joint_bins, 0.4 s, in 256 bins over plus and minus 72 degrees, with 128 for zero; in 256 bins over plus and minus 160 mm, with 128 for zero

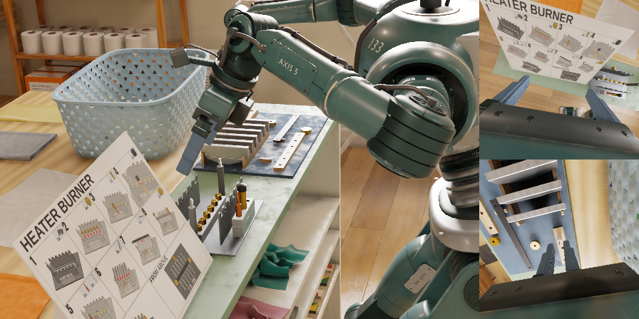R joints 85 67 -91 65 91 -83 -85, 487 -536 98, 0 0 -100, 99 -12 0, 18. L joints 0 101 26 129 97 -81 40, 386 336 313, 47 -3 -88, -7 -100 -1, 110. Torso joints 379. Base. Camera 88 1441 792, 19 -90 -40, -98 -18 -5

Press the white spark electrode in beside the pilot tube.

126 126 120 125 132 137 127 59 128 128 128 128 128 128 128 255 127 128 128 128
